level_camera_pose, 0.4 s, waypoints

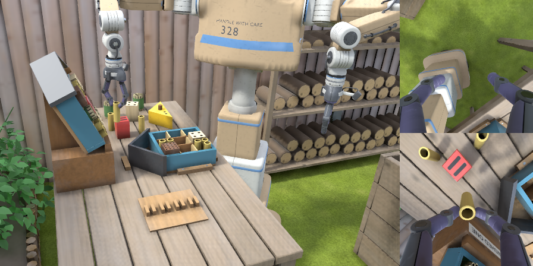R -297 540 1341, -1 100 0, 91 1 -41, 20, tips 0 -17 146, 0 19 146. L 454 525 1180, 0 100 1, -40 0 -91, 68, tips 0 42 146, 0 -42 146. Base. Camera 715, 2 44 90, 100 -4 0
R426635585499600500591501459020t500500500i500500500 L613631545500600501460500409068t500500500i500500500 B500500500

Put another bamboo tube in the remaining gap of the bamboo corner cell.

R460635570500600500591500459005t500511496i500485495 L614631545500600501460500409068
